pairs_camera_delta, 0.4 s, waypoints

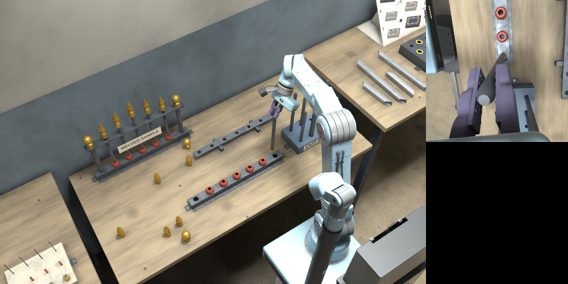R 225 -113 1645, -32 78 54, -61 -60 52, 13. Base. Camera 1562, -6 -61 -79

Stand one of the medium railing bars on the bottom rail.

position x=-126 y=+79 z=-50 rotation rx=-0.1 ry=-5.3 rz=-6.3 grip=-13 | base forward=+0 left=+0 turn_left=+0.0
